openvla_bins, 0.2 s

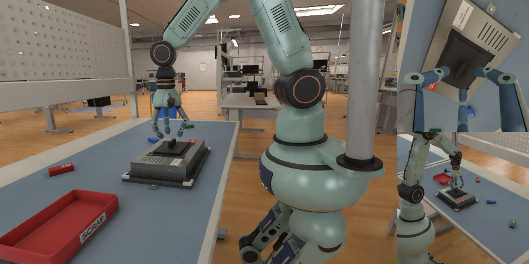R -100 2 701, 3 96 27, -97 -4 24, 53, tips 0 -37 146, 29 17 145, -29 17 145. Base. Camera 1169, -2 -96 -27

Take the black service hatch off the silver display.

128 128 128 128 128 128 117 128 128 128 128 128 128 128 128 128 128 128 128
